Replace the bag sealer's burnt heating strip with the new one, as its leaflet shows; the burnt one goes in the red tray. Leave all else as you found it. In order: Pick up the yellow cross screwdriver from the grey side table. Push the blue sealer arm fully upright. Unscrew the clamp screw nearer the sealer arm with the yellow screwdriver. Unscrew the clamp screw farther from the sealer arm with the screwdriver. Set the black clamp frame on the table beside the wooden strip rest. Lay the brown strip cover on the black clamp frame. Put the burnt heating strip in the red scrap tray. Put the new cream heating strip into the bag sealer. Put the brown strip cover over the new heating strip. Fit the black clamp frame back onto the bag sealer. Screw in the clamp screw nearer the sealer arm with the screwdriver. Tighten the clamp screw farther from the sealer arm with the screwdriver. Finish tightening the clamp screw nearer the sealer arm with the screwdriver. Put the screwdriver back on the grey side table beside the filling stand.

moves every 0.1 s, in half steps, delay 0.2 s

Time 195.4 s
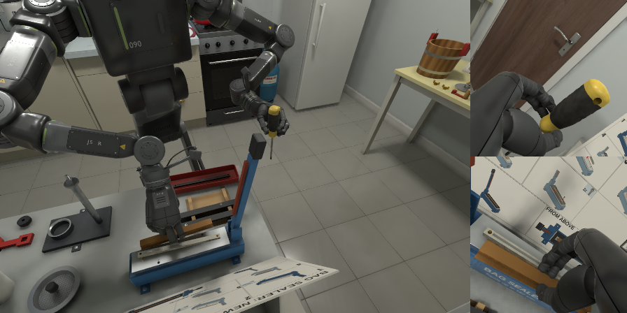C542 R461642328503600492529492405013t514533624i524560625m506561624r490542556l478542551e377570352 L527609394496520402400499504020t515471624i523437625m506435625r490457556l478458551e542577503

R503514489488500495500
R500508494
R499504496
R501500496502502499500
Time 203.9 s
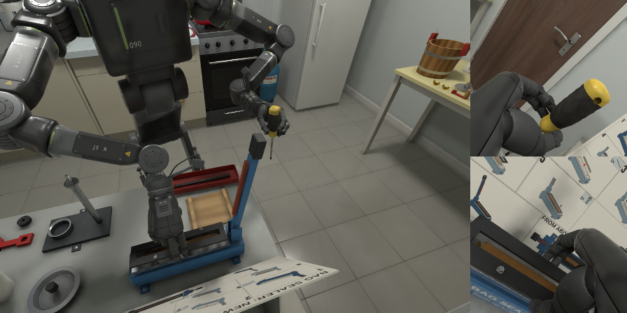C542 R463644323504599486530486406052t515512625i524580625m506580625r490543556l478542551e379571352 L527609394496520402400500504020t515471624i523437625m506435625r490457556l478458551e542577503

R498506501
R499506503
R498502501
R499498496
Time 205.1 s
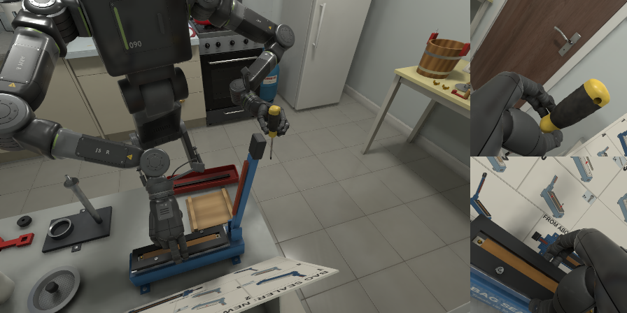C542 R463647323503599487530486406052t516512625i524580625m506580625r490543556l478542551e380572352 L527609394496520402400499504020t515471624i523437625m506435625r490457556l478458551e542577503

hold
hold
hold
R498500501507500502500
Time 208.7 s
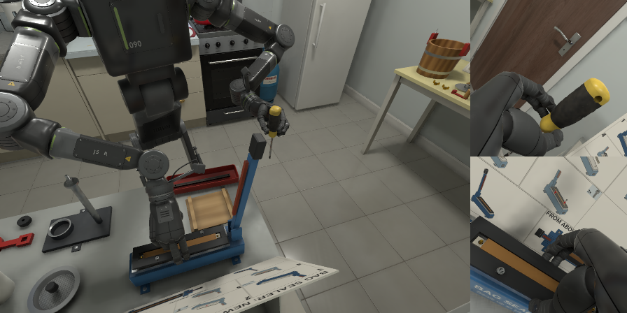C542 R463647323502600496529495404052t516512625i525580625m507580625r490543556l478542551e380571352 L527609394496520402400499504020t515471624i523436625m506435625r490457556l478458551e542577503

hold
R498498501
Lt500483495
hold
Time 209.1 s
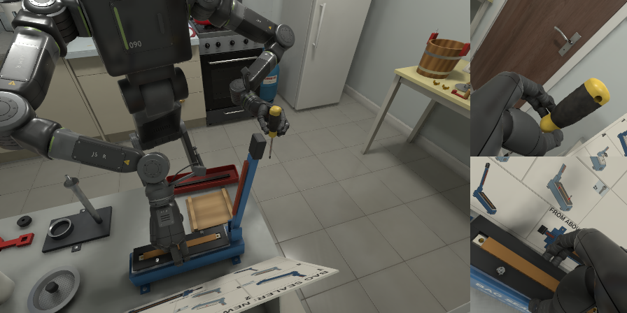C542 R463648323501600500529500404052t516512625i525580625m507580625r490543556l478542551e381571352 L527609394496520402400499504020t515471624i523436625m506435625r490457556l478458551e542577503

hold
R498498501t501513498i499494499m499494499
Rt499500500i500499500m500499500
Rt500499500i500501500m500501500
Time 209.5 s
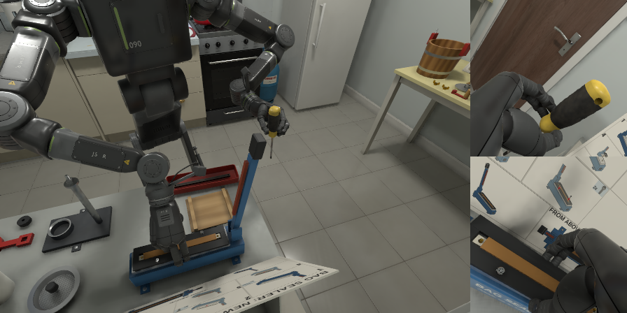C542 R463648323501600500529500404054t516511624i524580625m506580625r490543556l478542551e381571352 L527609394496521402400499504020t514471624i523437625m506435625r490457556l478458551e542577503

Rt500499500i500502500m500502500
R498492501t500499500i500503500m500502500
R498482501500498500500t500498500i500503500m500503500e500486494
R498462501t500495500i500505500m500505500r500498504l500500502e494472489
R499442503501494502500t500497500r500499504l500499503 L494498500
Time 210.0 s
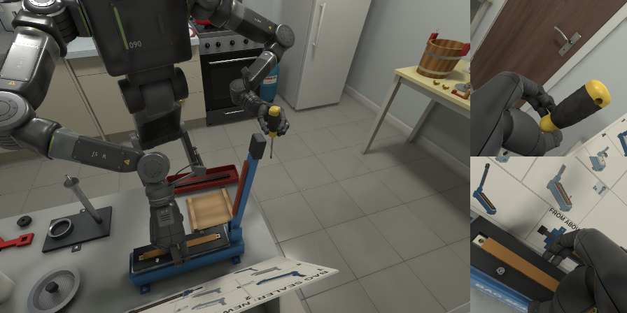C542 R463647323501600500530500405059t516509625i524583625m506583625r490543556l478542551e381570352 L527609394496520402400499504020t514471624i523437625m506435625r490457556l478458551e542577503

R501418504503474501500m500503500r500498507l501497504 L476498491499504498500
R507400508503448501500i499501500r500500504l501498505 L454500481500506500500
R512390513505424503500t499500500r500500503l500500503 L427502468500508500500
R521388519505410503500r500500502l500500503e472414484 L406502461500512500500
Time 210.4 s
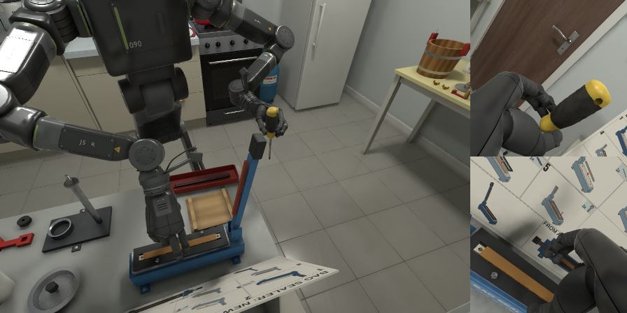C542 R464632323500600501546501411066t516506625i524587625m506587625r490541562l479539556e376561349 L523609392494520402400500506020t514471624i523437625m506435625r490457556l478458551e541579501

R525390519505406503500r500500502e486414488 L398504457500512500500
R525394519503410503500e499424492 L403502457500512500500
R525400519503414503500r500500502l501500501e507450496 L407504458500512500500
R526400521501412504500r500499501 L407504458500512500500e463544436
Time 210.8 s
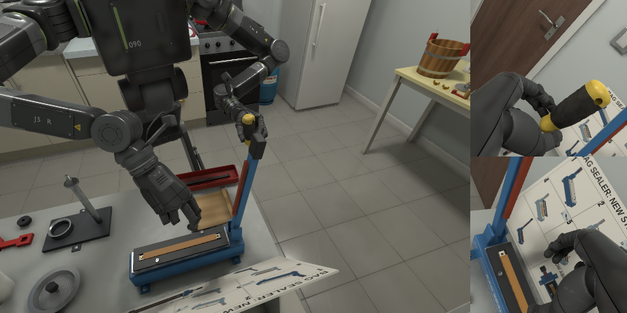C542 R468611327496600502589505454066t515506625i523587625m506587625r490541564l478539558e372545346 L504610384487520403401499513020t514471624i523437625m506435625r490457556l478458551e535590490

R528394523502408506500r500499501 L403502457500512500500t503483495e456538434
R528394521502402506500 L400500450497514499500e451530430
R521416521502394506500 L397510438500518500500e447534425
R516436516500388506500 L404506423498516501500e444526417
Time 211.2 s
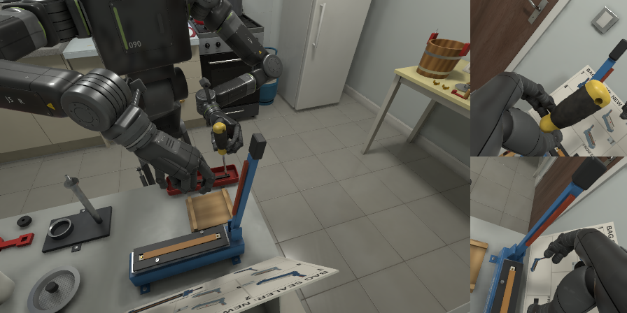C542 R474589331491600498597509524066t515506625i523587625m506587625r490540566l479539559e380538346 L482611372477520405403500523020t515471624i523437625m506435625r490457556l478458551e527598476

R507466510497384505500 L427504410496510501500
R502490508495384506500 L462504401495506504500
R498502507495382506500 L499506398495502504500
R497500505493384504500e610484543 L523504400495500504500e481484441
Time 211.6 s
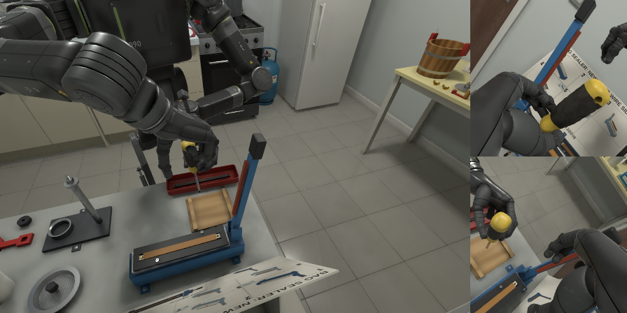C542 R476583332494599489551512585066t515506625i523587625m506587625r490540566l479539559e399537349 L469613353470517406405499530020t515471624i523437625m506435625r490457556l478458551e516603460

R497498505492384502500 L532504408495500504500e485482446
R497502505492404502500 L529504426e488484456
R495516506495446504500 L520506452e488490470
R494532502 L511502474e493492483
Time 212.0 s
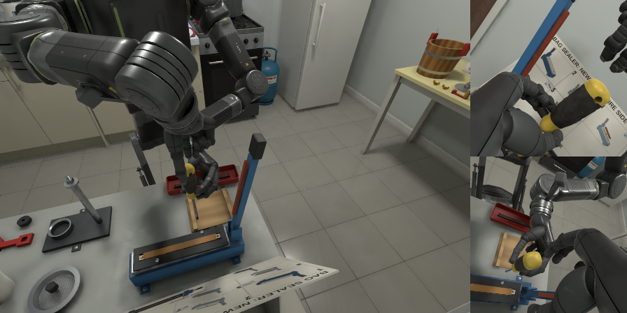C542 R476583333503599484488516598066t515506625i523587625m506587625r490540566l479539559e418535357 L474614337470514406405498530020t515471624i523437625m506435625r490457556l478458551e512600449

R494552502 Le498496492
R496556501500500500500
R499550503
R499528503
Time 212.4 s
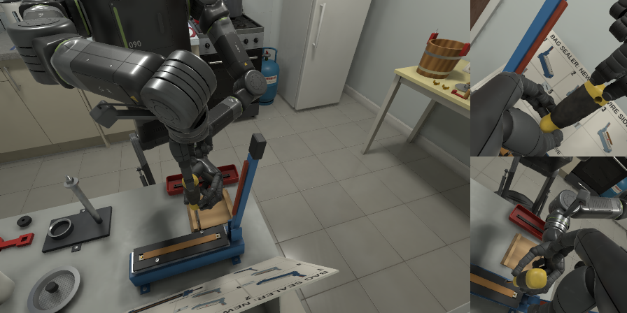C542 R475592333503599483480517597066t515506625i523587625m506587625r490540566l479539559e419539358 L475615334470514406405498530020t515471624i523437625m506435625r490457556l478458551e511599447

R499512504
L501498502
hold
hold
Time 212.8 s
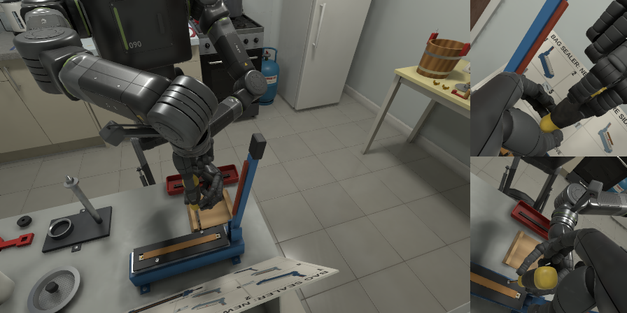C542 R476596332503599483480517597066t515506625i523587625m506587625r490540566l479539559e419541358 L476615334470514406405498530020t515471624i523437625m506435625r490457556l478458551e511599447

hold
hold
hold
L501496502
R499496504
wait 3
R497502503t500505500i500495500m500495500 L501500502t501483495i499507498m499507498
R497504503 L501502502
R497506503i500495500m500495500 L501506502
R499504503t500504500i500497500m500497500 L499508503501500502500
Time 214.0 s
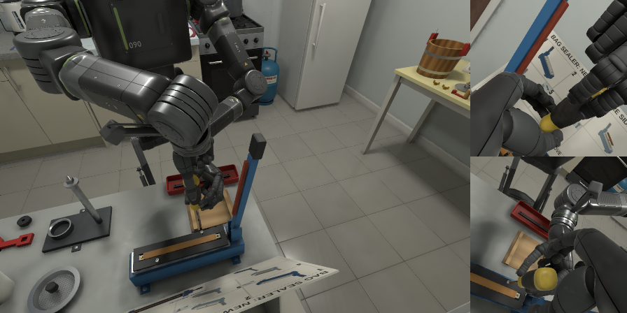C542 R476596333503599483480517597061t515508625i523585625m506585625r490540566l479539559e419542358 L476615334470514406405498530021t515471624i523437625m506435625r490457556l478458551e511599447

R498506501t500505500i500497500m500497500 L499508503
R498506501t500501500i500499500m500499500 L499506503
R499506503t500504500i500497500m500497500 L499506503
R499504504t500499500i501500500m500501500 L499508503
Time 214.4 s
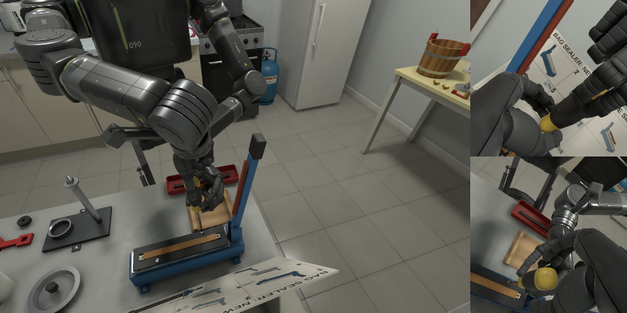C542 R476598332503599483480517597052t515514625i523580625m506580625r490540566l479539559e419542358 L476617334470514406405497530021t514471624i523437625m506434625r490457556l478458551e511600448

R499504503m500501500
R497504503t500499500i500501500m500501500 L499506503
hold
R498500501
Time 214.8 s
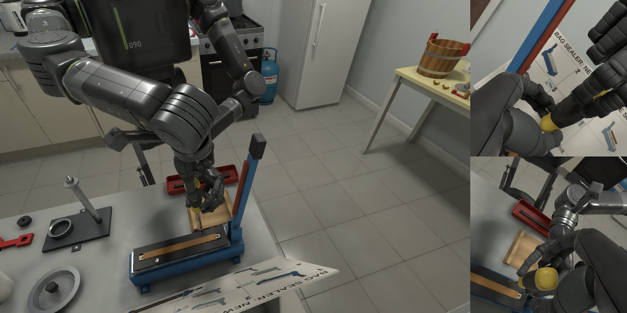C542 R476599333503599483480517597052t515513625i524580625m506580625r490540566l479539559e419543358 L476618334470514406405498530021t515471624i523437625m506435625r490457556l478458551e510600448

L501504502
hold
hold
R499496503 L499500503
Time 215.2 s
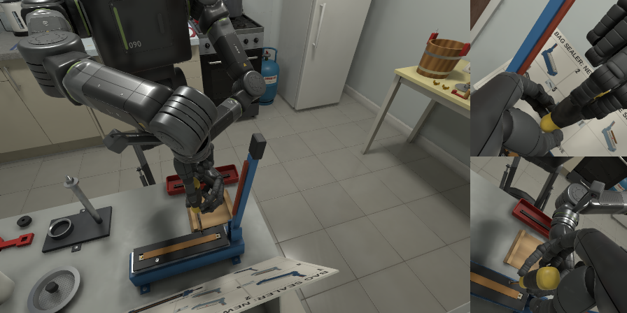C542 R475600333503599483480517597052t515513625i524580625m506580625r490540566l479539559e419543358 L476618334470514406405498530020t516471624i523437625m506435625r490457556l478458551e510600448

R499492503 L499498503
R499486503 L501492502
R499482503 L501486502
R499484503 L501484502
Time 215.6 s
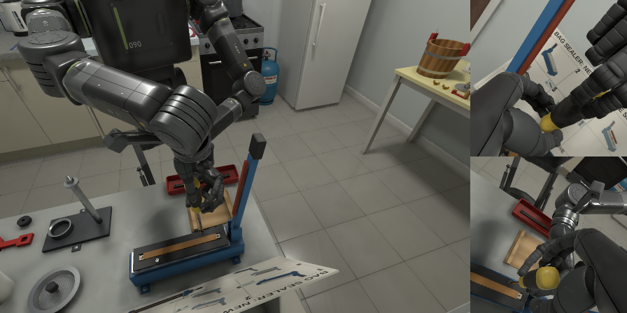C542 R476599333503599483480517597052t515513625i524580625m506580625r490540566l479539559e419543358 L476618334470514406405497530020t515471624i523437625m506435625r490457556l478458551e510600448

R497488503 L499486503
R497492503
hold
hold
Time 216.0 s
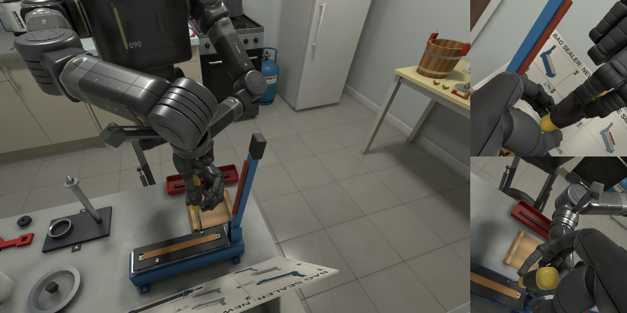C542 R475596332503599483480517597052t515513625i524580625m506580625r490540566l479539559e419542358 L476616334470514406405497530020t515471624i523437625m506434625r490457556l478458551e511599448

hold
R499502504 L498498501502500499500t500484495i499508497m500508497
R499504504 L498500501504500501500
R499506503 L496502501506500500500
R499506503498500501500 L499506503
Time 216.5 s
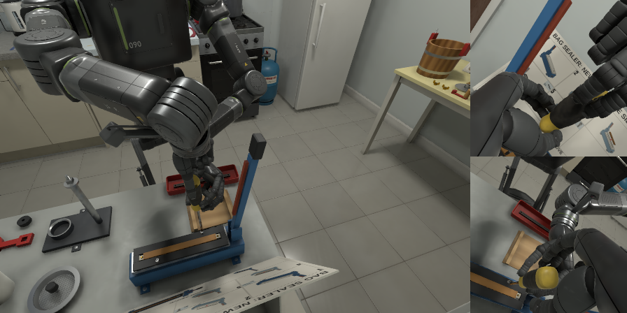C542 R476597333503599483480517597052t515513625i524580625m506580625r490540566l479539559e419542358 L476616334470516406405496530020t513471624i523438625m506435625r490457556l478458551e511599448

R499506503 L499508503
R499506503 L499508503t503483495i499506498
R499506503 L499506503
R499506504
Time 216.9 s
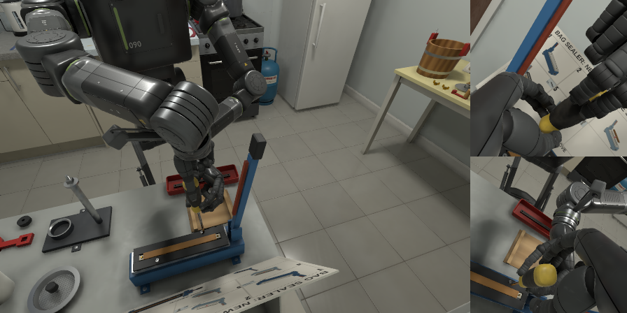C542 R476599332503598483480518596052t515513625i524580625m506580625r490540566l479539559e419543358 L476618334470517406405496530020t513471624i523438624m506435625r490457556l478458551e511600448

hold
L498498501
hold
hold
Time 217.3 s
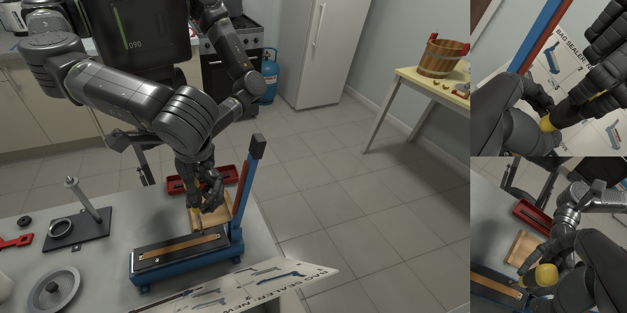C542 R476600333503598483480518596052t515513625i524580625m506580625r490540566l479539559e419544358 L476619334470517406405496530020t513471624i523437624m506435625r490457556l478458551e510600448

hold
R497496503 L499494503
R497492503 L499490503
R499486503 L501486502
R499482503 L501482502e508490493
R499484503 L501484502
R499488503 L499488503
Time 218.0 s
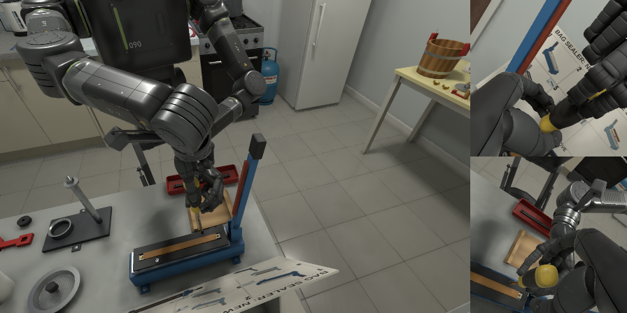C542 R476598333503598483480518596052t515513625i524580625m506580625r490540566l479539559e419543358 L476617334470517406405496530020t514471624i523437624m506435625r490457556l478458551e511599447

hold
hold
hold
R497500503 L500498500503500501500
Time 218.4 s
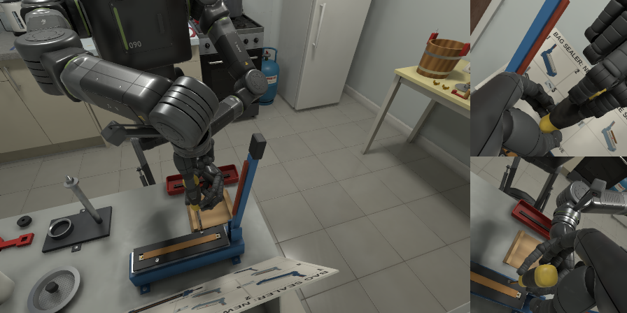C542 R476597333503598483480518596052t515513625i524580625m506580625r490540566l479539559e419542358 L476615334470517406405496530020t514471624i523437624m506435625r490457556l478458551e512598447

R497504503 L500500500505500503500
R497506503 L500504500506500505500
R499506503 L499508503506500505500
R499504503499500498500 L499508503t504483495
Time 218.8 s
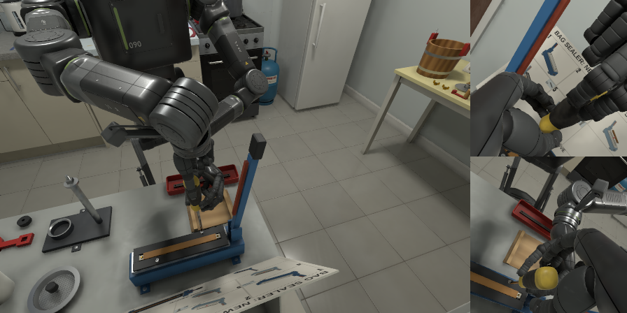C542 R476598333503598483480518596052t515513625i524580625m506580625r490540566l479539559e419542358 L476616333470519407405494530020t514471624i523437624m506435625r490457556l478458551e512598447

R499504503 L499506503
R496504501 L501506502
R496504501
hold
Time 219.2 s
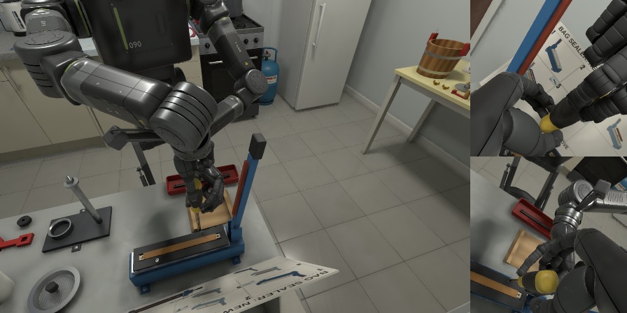C542 R476599333504598483480518596052t515513625i524580625m506580625r490540566l479539559e418543358 L476618334469520407405492530020t515471624i523437624m506435625r490457556l478458551e512599447

R499500503 L498498501
hold
Lt501483495
hold
R499496503 L499496503
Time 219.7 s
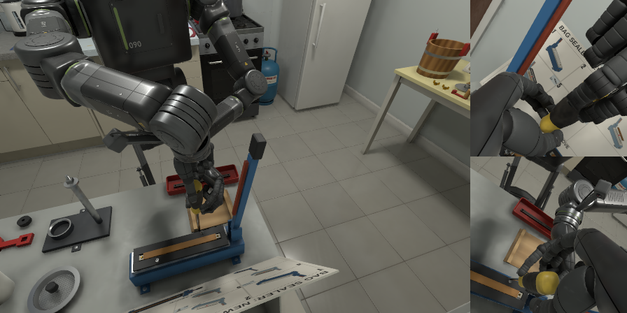C542 R476600332504598483480518596052t515513625i524580625m506580625r490540566l479539559e418544358 L476618333469520407405492530020t515471624i523437624m506435625r490457556l478458551e511599447

R499494503 L499492503
R499488503 L501488502
R499484503 L501484502
R497482503 L501484502
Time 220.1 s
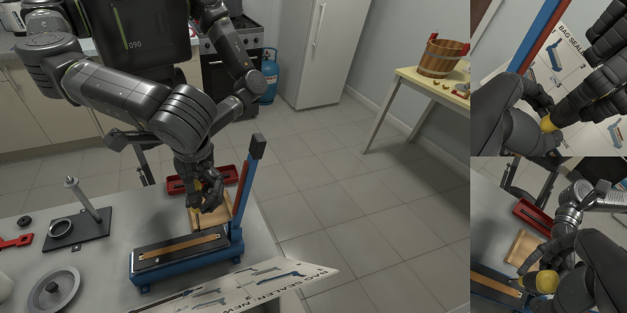C542 R476598332504598482480518596052t515513625i524580625m506580625r490540566l479539559e418543358 L476617333469520407405492530020t515471624i523437624m506435625r490457556l478458551e512599447

R497486503 L499486503
R497490503 L499490503
hold
hold
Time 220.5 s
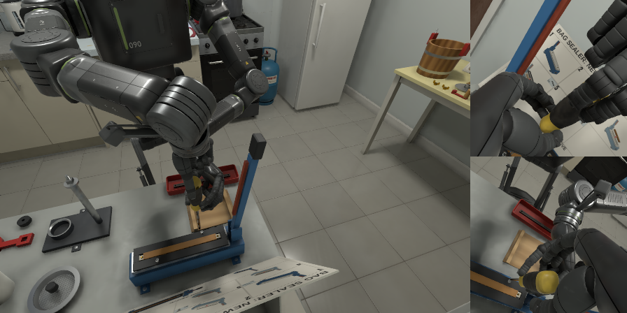C542 R475596332504598482480518596052t515513625i524580625m506580625r490540566l479539559e418542357 L476615334469520407405492530020t515471624i523437624m506435625r490457556l478458551e512598447

R499498503
hold
hold
R499500503 L498500501497500497500
R499504503502500499500 L498502501496500495500t500483495
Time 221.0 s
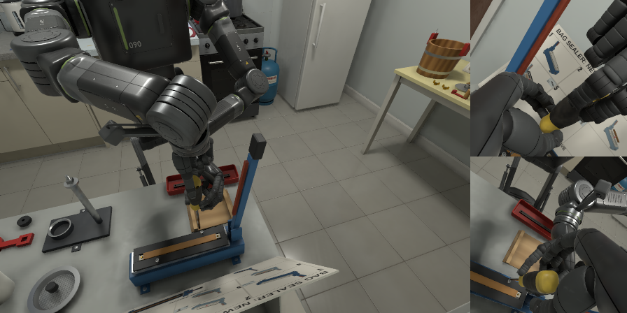C542 R475596332504598483480518596052t515513625i524580625m506580625r490540566l479539559e418542357 L476615334470520407405492530020t515471624i523437624m506435625r490457556l478458551e512598447

R499506503 L499506503496500495500
R499506504 L499506503497500497500
R499504504 L499508503
R499504503 L499506503499500498500
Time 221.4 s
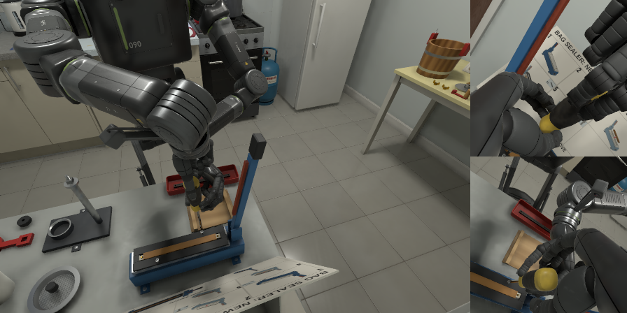C542 R476598332504599484480517597052t515513625i524580625m506580625r490540566l479539559e419543358 L476616333470519406405496530020t514471624i523437624m506435625r490457556l478458551e511599447

R498504501 L499506503
R499506503
L499502503
hold
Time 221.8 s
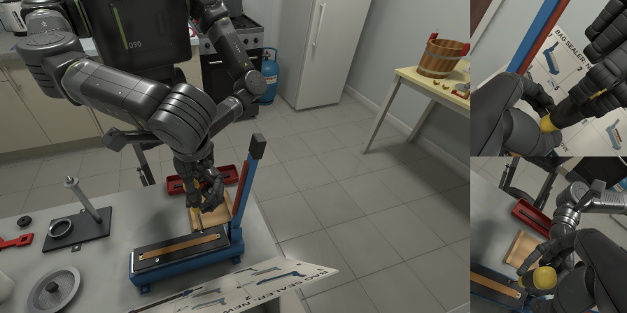C542 R476599333504599483480517597052t515513625i524580625m506580625r490540566l479539559e419544358 L476618333470519406405497530020t514471624i523437624m506435625r490457556l478458551e511599447

hold
R499496503 L501500502
R499494503 L501498502
R499492503 L501494502
R499490503 L501492502
